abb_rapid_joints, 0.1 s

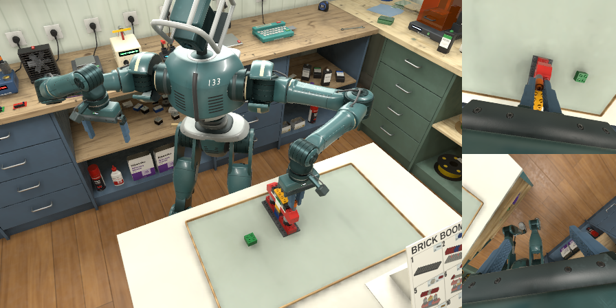R joints 97 57 -63 120 -69 115 -111, 345 -234 286, 0 0 -100, 0 -100 0, 110. L joints 108 76 -106 113 -86 90 70, 394 365 143, 0 0 -100, 56 -83 0, 15. Torso joints 382. Base. Camera 1065 306 958, -71 -15 -68, -18 98 -2
T_ROB_R: MoveAbsJ [97.0,56.6,-63.4,120.3,-68.7,115.4,-110.6], vmax, fine, tool0;
T_ROB_R: g_MoveTo 110.0;
T_ROB_L: MoveAbsJ [107.8,76.3,-105.7,112.9,-85.6,89.8,69.9], vmax, fine, tool0;
T_ROB_L: g_MoveTo 15.0;
Set_torso [381.8];
Set_base [0.0,0.0,0.0];

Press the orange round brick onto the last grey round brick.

T_ROB_R: MoveAbsJ [97.1,56.6,-63.4,120.2,-68.7,115.4,-110.6], vmax, fine, tool0;
T_ROB_L: MoveAbsJ [107.8,76.3,-105.6,113.0,-85.6,89.8,70.0], vmax, fine, tool0;
T_ROB_L: g_MoveTo 30.0;
